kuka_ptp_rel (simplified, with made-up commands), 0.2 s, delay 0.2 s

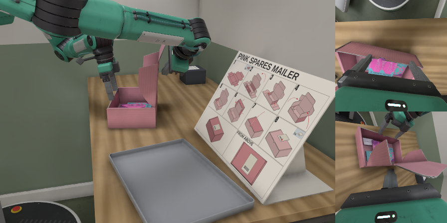R joints 70 9 -84 48 123 -80 15, 647 50 197, -44 62 -65, -6 70 71, 0. L joints 14 30 -43 119 25 -100 55, 437 162 85, 16 1 -99, -9 100 -1, 110. Torso joints 787. Base. Camera 697 -945 436, -4 93 -36, 100 4 0

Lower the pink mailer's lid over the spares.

; hold
